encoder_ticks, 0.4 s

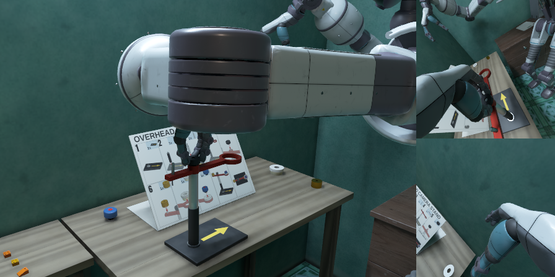R joints 81 72 -26 124 -106 96 -139, 592 -383 467, 0 0 -100, 100 0 0, 119, tips 21 -14 152, 34 130 154, 9 130 155. L joints 133 70 -113 117 127 -63 -65, 545 251 275, 0 0 -100, 17 99 0, 26, tips 21 -36 152, 34 -83 155, 9 -81 154. Torso joints 476. Camera 33 1043 627, 48 -82 -31, -86 -51 1
2973,2872,1758,3462,846,3142,461,119,21,-14,152,34,130,154,9,130,155,3557,2842,759,3375,3493,1332,1310,26,21,-36,152,34,-83,155,9,-81,154,476

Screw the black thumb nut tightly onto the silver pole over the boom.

2975,2870,1757,3463,846,3144,462,119,21,-14,152,34,130,154,8,130,155,3516,2698,790,3274,3550,1036,870,11,22,-48,149,33,-74,153,9,-75,152,476
